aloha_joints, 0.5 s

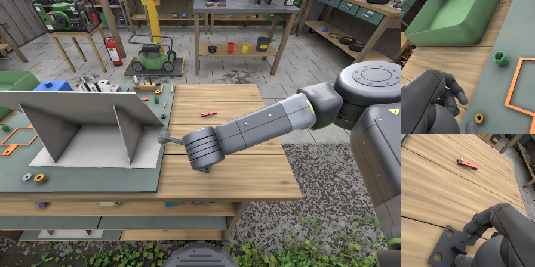R joints 100 15 -107 121 58 -95 126, 398 -21 35, 0 0 -100, 95 -32 0, 20, tips 15 30 125, 23 64 126, 7 65 125, -10 40 66, -22 40 60. L joints 98 81 -105 56 78 -48 32, 431 769 40, 0 0 -100, -64 -77 0, 14, tips 17 -27 107, 18 -67 107, 6 -43 75, -10 -40 66, -21 -39 60. Torso joints 273. Base. Head 0 45. Camera 100 4 491, 66 0 -75, 0 -100 0
[1.702, 1.422, -1.840, 0.969, 1.360, -0.841, 0.561, 0.14, 0.017, -0.027, 0.107, 0.018, -0.067, 0.107, 0.006, -0.043, 0.075, -0.010, -0.040, 0.066, -0.021, -0.039, 0.060, 1.747, 0.269, -1.859, 2.103, 1.007, -1.664, 2.200, 0.21, 0.015, 0.030, 0.125, 0.023, 0.064, 0.126, 0.007, 0.065, 0.125, -0.010, 0.040, 0.066, -0.022, 0.040, 0.060, 0.273, 0.000, 0.000, 0.000, 0.000, 0.787]

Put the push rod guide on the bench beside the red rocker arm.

[1.696, 1.419, -1.844, 0.966, 1.363, -0.836, 0.563, 0.15, 0.017, -0.026, 0.107, 0.017, -0.067, 0.107, 0.006, -0.043, 0.075, -0.010, -0.040, 0.066, -0.021, -0.039, 0.060, 1.714, 0.261, -1.884, 2.091, 0.971, -1.655, 2.220, 0.19, 0.015, 0.032, 0.125, 0.023, 0.062, 0.126, 0.007, 0.063, 0.125, -0.010, 0.040, 0.067, -0.021, 0.040, 0.060, 0.275, 0.000, 0.000, 0.000, 0.001, 0.787]
